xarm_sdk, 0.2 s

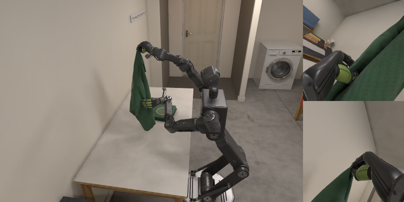R 580 -107 781, 71 -50 -51, 40 -31 86, 0, tips 18 49 121, 20 60 127, 4 49 123, -13 49 122, -27 51 109. L 567 -55 380, 100 7 0, 7 -95 -31, 12, tips 16 -36 122, 21 -61 125, 4 -64 125, -13 -61 122, -28 -63 109. Base. Camera 175 1375 1201, 19 -85 -49, -98 -19 -6
right.set_servo_cartesian([580.3, -106.8, 781.4, 120.4, -0.9, 54.4])
right.set_gripper_position(0)
right.move_thumb(18.4, 49.3, 120.8)
right.move_index(19.6, 60.4, 126.8)
right.move_middle(4.1, 49.3, 123.0)
right.move_ring(-12.5, 49.3, 121.9)
right.move_little(-27.1, 50.8, 109.0)
left.set_servo_cartesian([567.5, -55.2, 380.4, -90.3, -71.8, -85.7])
left.set_gripper_position(108)
left.move_thumb(15.5, -35.7, 122.5)
left.move_index(20.6, -61.5, 124.7)
left.move_middle(4.3, -64.5, 124.8)
left.move_ring(-12.7, -61.1, 121.6)
left.move_little(-27.9, -63.1, 109.4)
base.move(0.0, 0.0, 0.0)

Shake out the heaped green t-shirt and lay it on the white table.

right.set_servo_cartesian([580.3, -106.9, 781.5, 120.3, -0.9, 54.4])
right.move_thumb(19.3, 73.3, 106.5)
right.move_index(19.7, 34.7, 115.6)
right.move_middle(4.5, 45.6, 120.4)
right.move_ring(-12.5, 49.9, 121.9)
right.move_little(-27.0, 50.8, 109.0)
left.set_gripper_position(0)
left.move_thumb(18.1, -58.3, 112.9)
left.move_index(20.1, -47.9, 119.7)
left.move_middle(4.3, -56.5, 122.3)
left.move_ring(-12.7, -59.5, 121.7)
left.move_little(-27.9, -61.5, 109.4)
base.move(0.0, -0.2, 0.0)
